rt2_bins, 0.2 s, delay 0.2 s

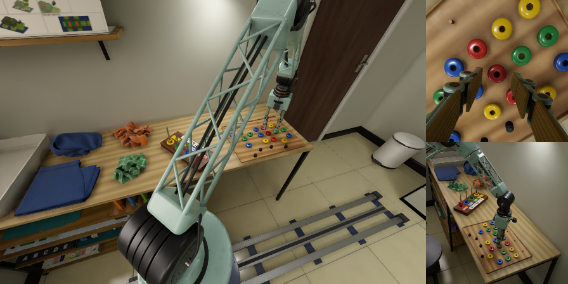R -669 -538 69, 0 0 -100, -70 71 0, 54. Base. Head -108 44. Camera -45 132 727, -22 -69 -69, -95 31 0

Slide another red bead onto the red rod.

0 128 128 118 128 128 128 176 128 128 128 128 128
